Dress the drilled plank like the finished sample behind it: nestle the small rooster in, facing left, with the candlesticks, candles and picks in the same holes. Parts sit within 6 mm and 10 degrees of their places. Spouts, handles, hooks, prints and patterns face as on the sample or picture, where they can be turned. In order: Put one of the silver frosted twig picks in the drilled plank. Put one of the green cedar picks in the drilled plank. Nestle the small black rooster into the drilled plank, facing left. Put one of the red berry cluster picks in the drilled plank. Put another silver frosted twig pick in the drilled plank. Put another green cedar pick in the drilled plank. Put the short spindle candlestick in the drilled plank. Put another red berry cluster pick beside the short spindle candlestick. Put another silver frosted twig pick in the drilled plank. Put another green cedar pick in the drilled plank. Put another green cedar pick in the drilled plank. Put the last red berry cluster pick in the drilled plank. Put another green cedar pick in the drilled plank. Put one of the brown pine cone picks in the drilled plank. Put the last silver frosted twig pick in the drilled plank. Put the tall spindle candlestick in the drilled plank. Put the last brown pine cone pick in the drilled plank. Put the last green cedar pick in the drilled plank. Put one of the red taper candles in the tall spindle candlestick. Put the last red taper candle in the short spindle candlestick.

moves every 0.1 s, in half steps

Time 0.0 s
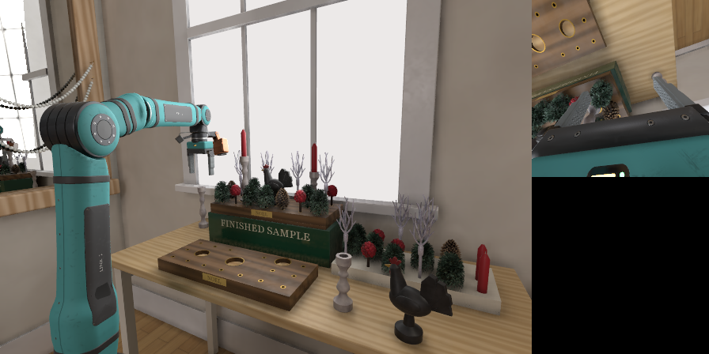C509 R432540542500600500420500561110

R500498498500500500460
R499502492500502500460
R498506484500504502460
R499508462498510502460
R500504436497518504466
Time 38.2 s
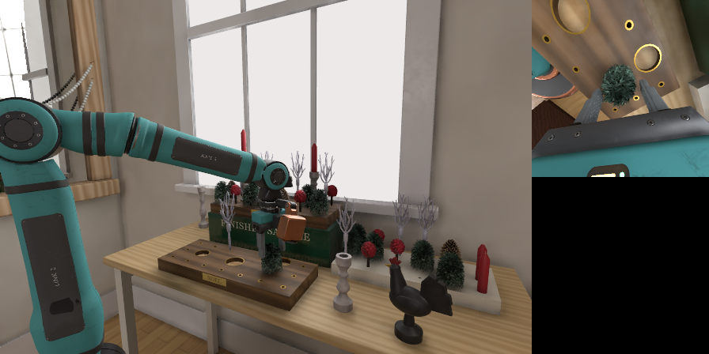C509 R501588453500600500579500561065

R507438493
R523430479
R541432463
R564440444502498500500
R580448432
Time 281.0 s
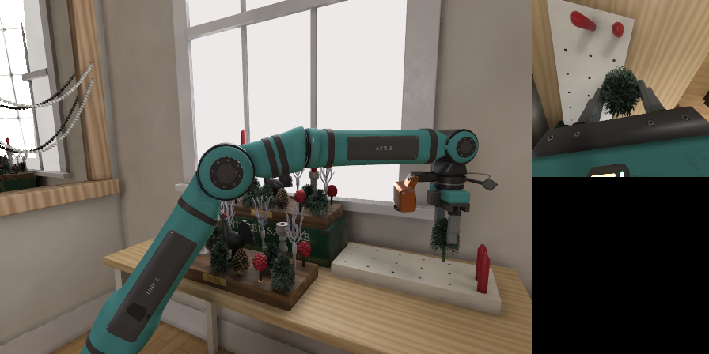C509 R610568427500600500487500401057

R385432469
R379444470
R377448472
R372454475
R372456477
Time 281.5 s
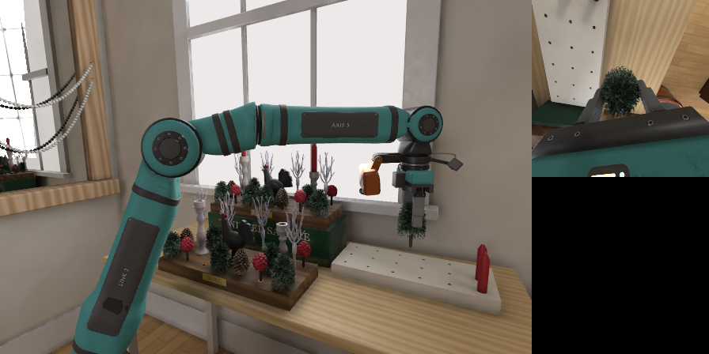C509 R584556420500600500487500401057

R369462483
R369464487
R366468495
R365470498
R364472504
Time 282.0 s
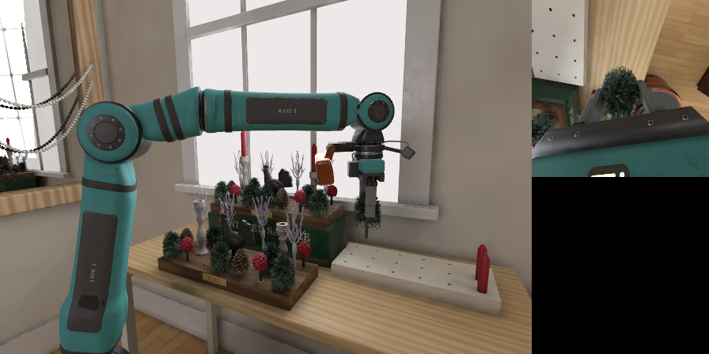C509 R555549418500600500487500401057

R366476507500498500500
R367480513500496500500
R366482519500494500500
R367486527500492502500
R369488531500490502500
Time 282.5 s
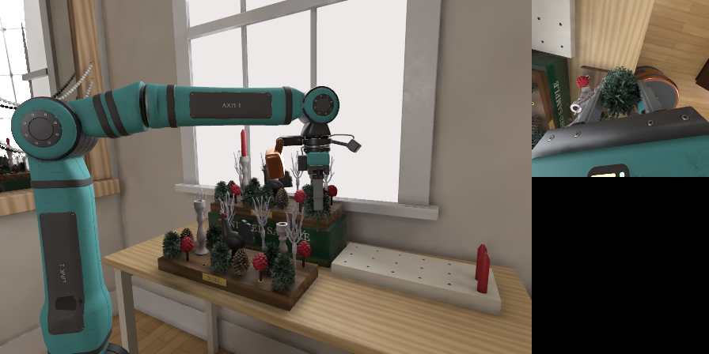C509 R526545421501600500490500400057

R370494535502490502500
R372496540502490500500
R373500546502488500500
R376504550500486500500
R380510555500486502500
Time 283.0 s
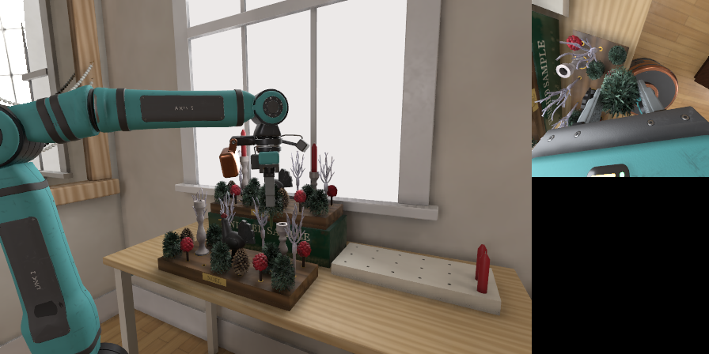C509 R498545430501600500499500400057

R383514559500486502500
R387518564502484502500
R388524566502484500500
R392530569502484500500
R396538571502484500500
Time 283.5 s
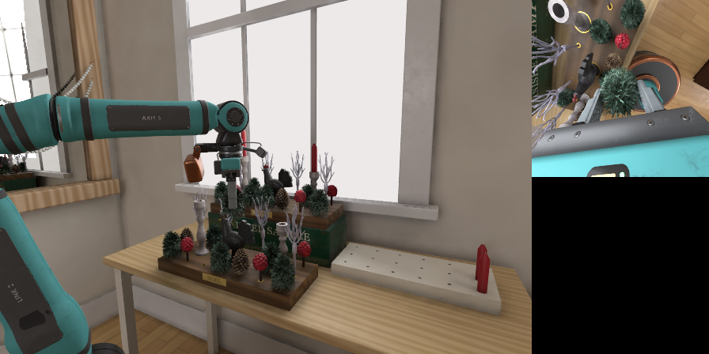C509 R473550444501600499510499401057

R404548572502484502500
R408558573502484502500
R418572570502484502500
R427584565502486500500
R443596551502488502500
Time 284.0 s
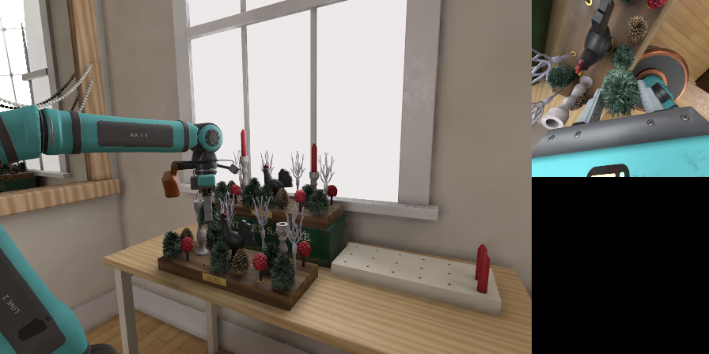C509 R453564459501600499522499402057

R459598539502492502500
R475588523
R488572513502498500500
R494552503
R498536500
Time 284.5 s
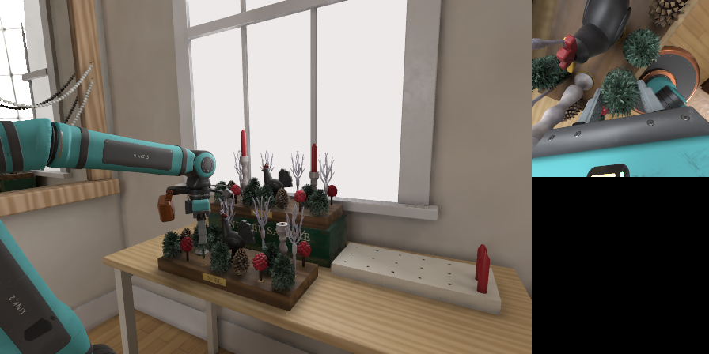C509 R447582464500600500526500403057

R498520500
hold
hold
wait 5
R500498498
R502500498
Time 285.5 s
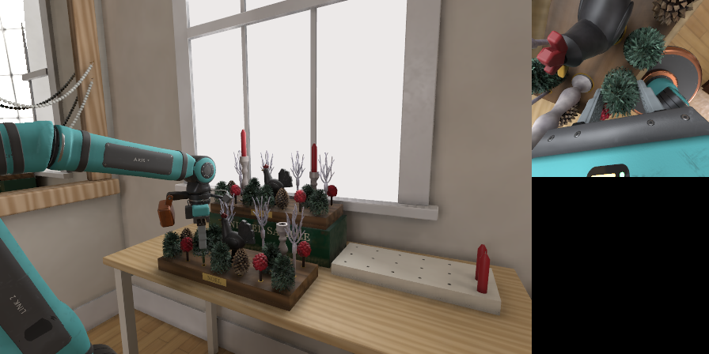C509 R447585464500600500526500403057

hold
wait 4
R498500498
R498502498
R498506498
R500508500
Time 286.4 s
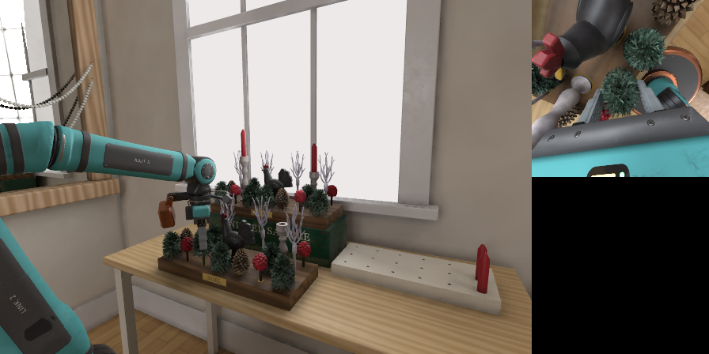C509 R447586464500600500526500403057

R500510500
R500510500
R498512498
R498512498
R498512498
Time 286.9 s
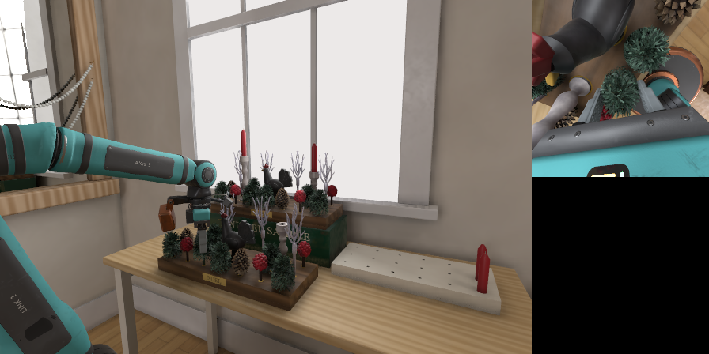C509 R447589464500600500526500403057

R500512498
R500512498
R500512500
R498512500
R498512500
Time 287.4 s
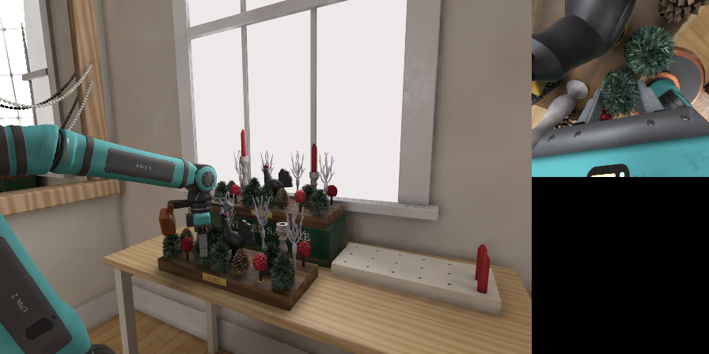C509 R448592464500600500526500403057

R498512498
hold
hold
hold
R500498500500500500510
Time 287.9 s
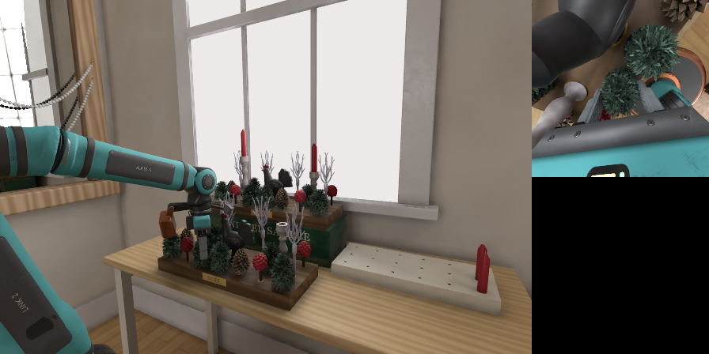C509 R447594464500600500526500403057

R500498500500500500507
hold
hold
R498498498
hold
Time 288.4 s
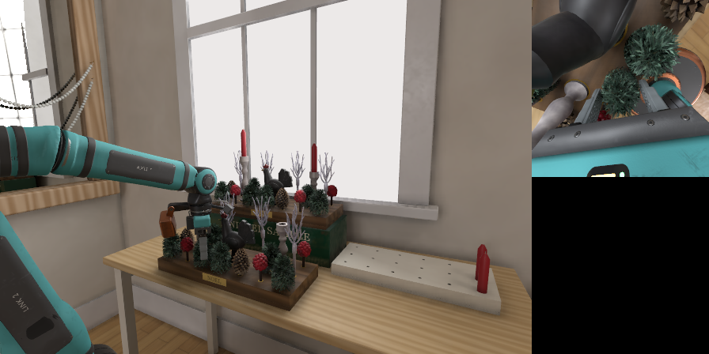C509 R448594464500600500526500403064

hold
hold
hold
hold
R500488498
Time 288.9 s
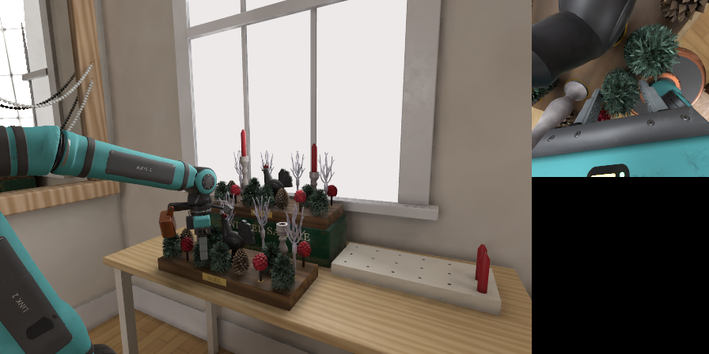C509 R447594464500600500526500403064

R500472498
R498448498
R498424500
R502400498
R512382498
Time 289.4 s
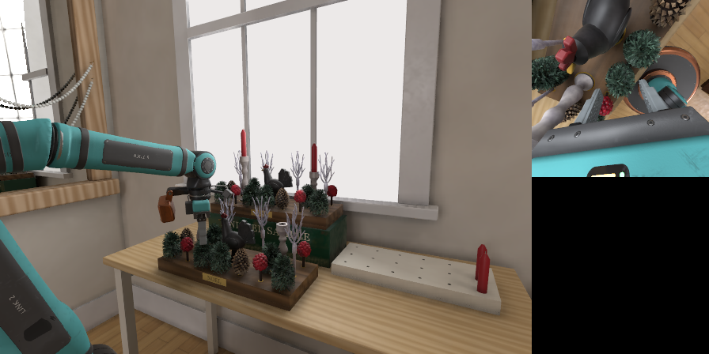C509 R448579464500600500526500403064

R531376494
R552378491500502498500
R574392488501504496500
R593406484501506496500
R609422482501508496500
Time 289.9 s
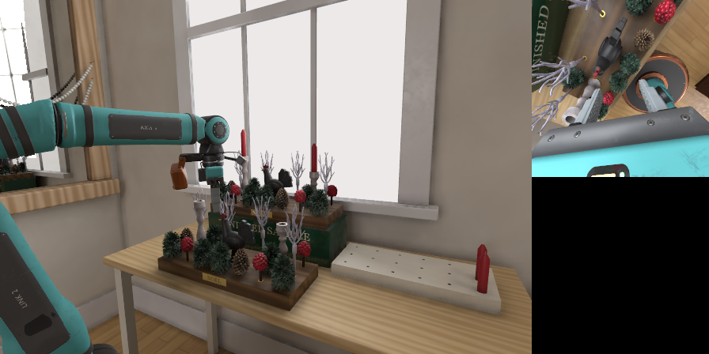C509 R462555462501600501524501403064

R620434479499508496500
R626448478499508494500
R630456479499508494500
R632466477501508492500
R634472477501508494500
